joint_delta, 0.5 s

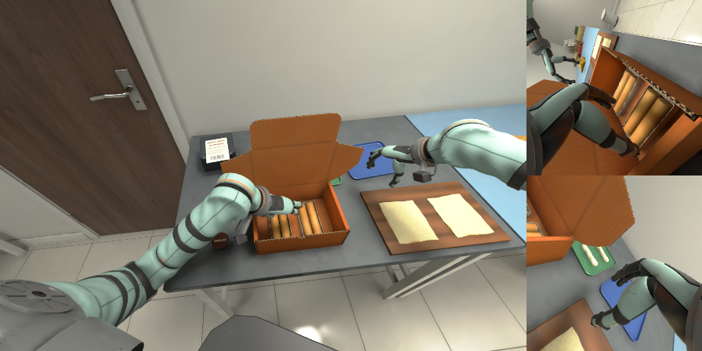R joints 80 54 -75 85 100 -50 14, 596 -124 918, 0 2 -100, 69 73 2, 62, tips 13 2 105, 17 76 105, 3 76 105. L joints 21 24 -22 129 59 -102 5, 423 108 870, 34 15 -93, -43 90 -1, 72, tips 12 4 105, 18 -82 105, 3 -81 105. Torso joints 239. Base. Head 20 42. Camera 139 28 1362, 61 25 -75, 34 -94 -5

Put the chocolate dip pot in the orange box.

R499501500501499501500501t500500500i500500500m500500500 L456628668585848442366500i500500500m500500500 B500500500 E500500
